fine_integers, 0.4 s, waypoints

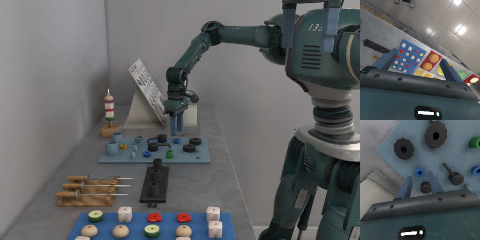R 418 -322 931, 0 0 -100, 66 75 0, 42. L 351 348 1294, 0 0 -100, 0 100 0, 110. Base. Camera 763 942 1341, -26 -93 -27, -96 27 0
41773,-32232,93133,-11036,-29373,1,4172,35143,34762,129417,-37,31410,-25,11000,0,0,0

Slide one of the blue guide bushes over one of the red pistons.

41935,-32413,89719,-11026,-29372,69,4172,35124,34763,129419,-39,31412,-33,11000,10,7,1
